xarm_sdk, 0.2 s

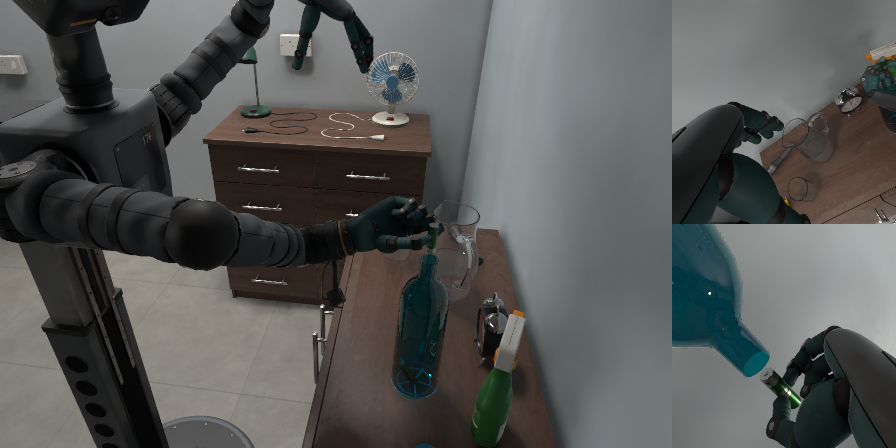R 609 -44 339, 82 -47 34, 50 87 -1, 3, tips 18 33 106, 18 58 107, 6 44 66, -10 42 58, -21 41 53. L 410 163 536, 0 0 -100, -100 0 0, 96, tips 15 12 123, 21 -106 124, 4 -106 125, -13 -107 122, -28 -104 102. Camera 547 -646 715, -13 84 -52, 99 16 0
right.set_servo_cartesian([608.9, -43.6, 339.0, -1.2, 70.3, -31.1])
right.set_gripper_position(26)
right.move_thumb(17.6, 33.4, 106.3)
right.move_index(18.3, 58.4, 107.4)
right.move_middle(6.4, 44.2, 65.7)
right.move_ring(-9.8, 42.2, 58.5)
right.move_little(-21.5, 41.2, 53.0)
left.set_servo_cartesian([410.4, 163.0, 536.4, 179.9, -0.1, -90.0])
left.set_gripper_position(850)
left.move_thumb(15.0, 12.0, 123.1)
left.move_index(21.1, -105.6, 124.2)
left.move_middle(4.0, -106.2, 125.3)
left.move_ring(-12.6, -106.9, 121.5)
left.move_little(-28.2, -104.4, 102.2)

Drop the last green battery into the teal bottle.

right.set_servo_cartesian([608.3, -42.9, 327.3, -2.3, 70.7, -32.2])
right.set_gripper_position(0)
right.move_thumb(17.7, 36.1, 104.8)
right.move_index(19.4, 55.2, 106.4)
right.move_middle(6.4, 44.2, 65.8)
right.move_ring(-9.9, 42.2, 58.4)
right.move_little(-21.2, 41.3, 53.1)
left.set_servo_cartesian([410.6, 162.9, 536.3, 179.9, 0.0, -89.9])
